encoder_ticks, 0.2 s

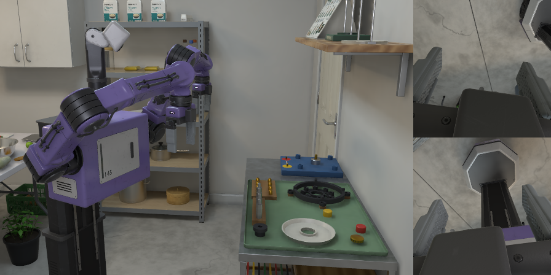R joints 129 16 90 96 89 118 -137, 357 29 359, 0 0 -100, 0 -100 0, 94. L joints 155 5 -102 104 52 -93 -81, 84 616 344, -2 0 -100, 0 -100 0, 94. Torso joints 758. Base. Camera 1042 -1014 705, -48 84 -25, 87 50 0
3516,2226,3074,3144,3059,3392,488,94,3813,2099,887,3235,2643,989,1127,94,758,0,0,2048

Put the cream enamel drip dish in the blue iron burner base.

3516,2226,3073,3143,3059,3393,487,94,3790,2104,952,3204,2618,998,1189,94,758,0,0,2048
